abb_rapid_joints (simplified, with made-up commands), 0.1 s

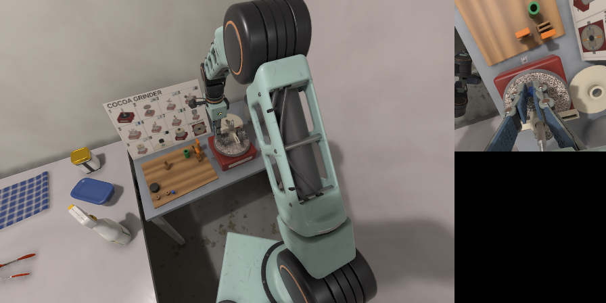R joints -33 42 -4 88 3 49 -93, 509 282 177, 0 0 -100, 86 51 0, 11. Torso joints 334. Base. Camera -8 147 769, 58 10 -81, 17 -99 0
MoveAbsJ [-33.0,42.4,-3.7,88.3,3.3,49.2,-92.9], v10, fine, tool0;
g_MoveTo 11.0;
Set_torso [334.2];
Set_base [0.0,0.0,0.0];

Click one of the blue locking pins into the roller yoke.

MoveAbsJ [-33.0,42.6,-3.6,88.5,3.3,48.9,-92.9], v10, fine, tool0;
g_MoveTo 0.4;
